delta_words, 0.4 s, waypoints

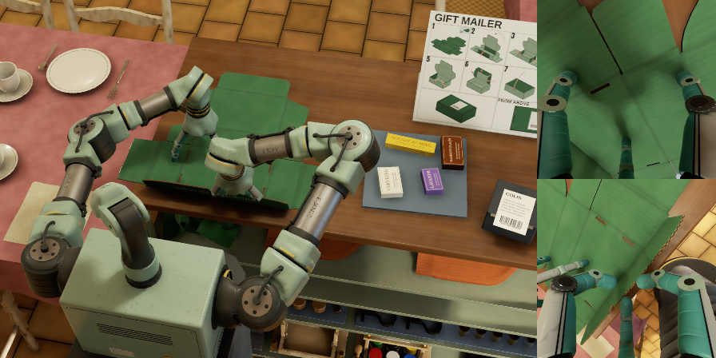R -104 1466 1117, 8 93 36, -15 37 -92, 31, tips 0 -23 133, 21 12 133, -20 12 133. L -211 1541 1305, 0 100 0, 16 0 99, 142, tips 0 82 147, 72 -41 146, -71 -41 147. Base. Camera 1555, -2 79 61, 100 3 0

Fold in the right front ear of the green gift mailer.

R right 30 up 3 near 43 tipnear 9 ccw 4 open 31t500484508i516510511m482510511 L left 2 down 28 near 5 tipnear 1 tipleft 3 close 8t500492503i487503505m515504505 B500500500
